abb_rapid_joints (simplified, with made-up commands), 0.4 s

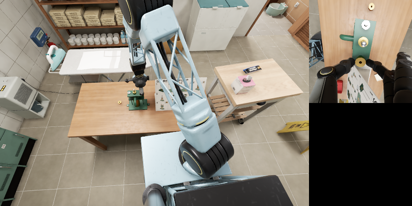R joints -27 43 -7 115 12 23 10, 608 207 1037, 0 0 -100, 100 -1 0, 30, tips 0 -28 175, 30 109 170, 0 25 178, -30 105 171. Torso joints 748. Base. Camera 6 193 1882, 49 -7 -87, -15 -99 0
MoveAbsJ [-26.8,43.1,-7.3,115.0,12.5,22.6,10.4], v10, fine, tool0;
g_MoveTo 30.2;
Set_thumb [0.0,-28.0,175.5];
Set_index [30.3,108.8,169.8];
Set_middle [0.0,25.4,177.8];
Set_ring [-30.3,104.8,171.4];
Set_torso [748.1];
Set_base [0.0,0.0,0.0];

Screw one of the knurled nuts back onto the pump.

MoveAbsJ [-17.9,42.9,3.5,115.1,-7.1,22.0,-22.2], v150, fine, tool0;
g_MoveTo 28.4;
Set_thumb [0.0,-25.5,175.5];
Set_index [30.3,124.8,156.8];
Set_middle [0.0,26.0,177.7];
Set_ring [-30.3,124.8,156.4];
Set_base [0.1,0.0,0.0];
